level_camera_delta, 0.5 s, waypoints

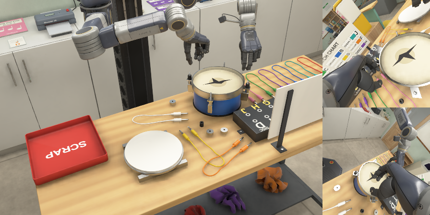R 89 628 1132, 0 100 -1, 67 1 74, 27, tips 15 26 124, 23 68 125, 6 67 125, -10 41 65, -22 39 59. L 304 710 1210, -1 100 0, -4 0 100, 27, tips 15 -26 124, 24 -67 125, 7 -68 125, -10 -41 66, -22 -39 59. Base. Camera 866, -4 60 80, 100 6 0

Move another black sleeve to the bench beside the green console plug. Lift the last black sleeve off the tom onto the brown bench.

R488566577500429501499t499501500i501499500m500500500r500500500l500500499 L500496424500515500499t500500500i500500500m500500500r500500499l501501501 B500500500
